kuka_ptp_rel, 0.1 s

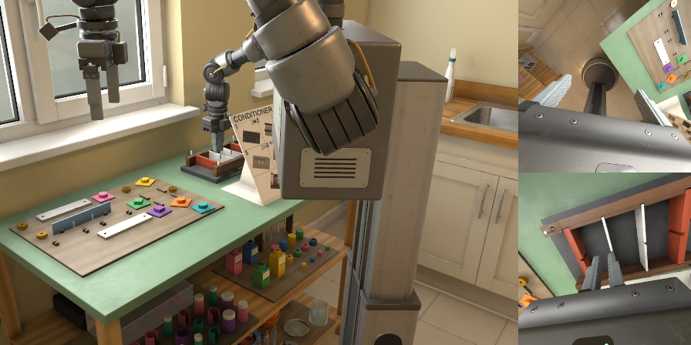R joints 80 87 -113 70 -58 10 -60, 293 -747 87, 0 0 -100, -69 -73 0, 13. L joints 150 -3 -135 104 -29 48 -161, 455 34 452, 0 0 -100, 0 -100 0, 110. Torso joints 872. Base. Camera 195 936 693, -3 -92 -38, -100 2 2

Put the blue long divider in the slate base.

R: PTP_REL {A1 0.08, A2 -1.36, A3 1.18, A4 2.50, A5 -1.28, A6 -1.76, A7 7.16}
R: GRIP(20.0)
